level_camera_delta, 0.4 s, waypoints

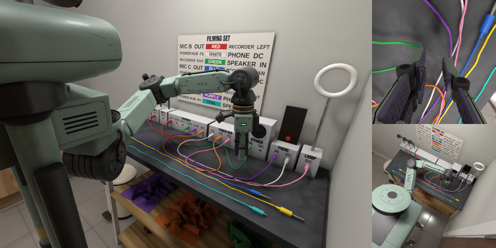R 198 313 534, 10 99 -2, -24 0 -97, 21. Base. Camera 1252, 1 37 93, 100 -3 0

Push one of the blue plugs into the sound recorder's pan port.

R514520436499540500500
